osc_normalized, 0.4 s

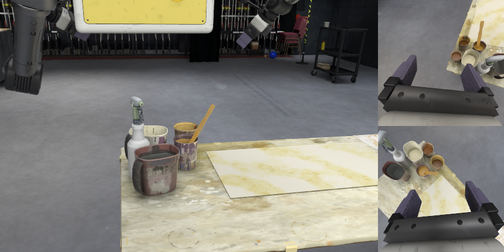R 365 -401 546, 51 43 -75, 79 -58 20, 94. L 547 207 563, 40 -77 -50, -90 -24 -35, 94. Base. Camera -830 52 665, 92 -18 -35, -19 -98 2

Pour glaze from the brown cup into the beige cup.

[0.000, 0.000, 0.000, 0.000, 0.000, 0.000, -1.00, 0.000, 0.000, 0.000, 0.000, 0.000, 0.000, -1.00, 0.518, -0.014, 0.180]
